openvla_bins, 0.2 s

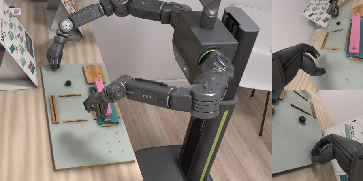R -389 -122 1959, -13 77 63, -39 54 -75, 21, tips 12 22 104, 20 56 105, 5 56 105, -8 34 55, -18 33 49. L -153 81 1532, -13 77 62, 90 36 -25, 42, tips 12 -12 104, 20 -67 105, 5 -67 105, -9 -34 55, -18 -32 50. Base. Camera 1208, 14 -77 -62

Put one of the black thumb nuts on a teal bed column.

129 124 124 128 128 128 18 128 128 129 128 128 128 128 128 128 128 128 127 128 128 128 128 128 128 128 128 128 135 128 128 128 128 128 128 128 128 128 128 128 128 128 128 128 128 128 128
